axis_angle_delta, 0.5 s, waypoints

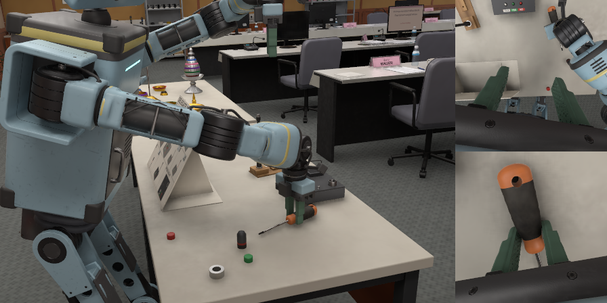R 534 -9 16, 1 0 -100, 56 -83 0, 28. L 481 90 464, 0 0 -100, 0 -100 0, 58. Base. Camera 387 -1139 608, -3 94 -33, 100 2 -4

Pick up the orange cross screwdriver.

right position: -0.5 0.0 2.0; gripper: 0.0
left position: -2.0 -2.5 -2.0; rotation: 0.00 0.00 1.00 16.3
base: 0.0 0.0 0.0
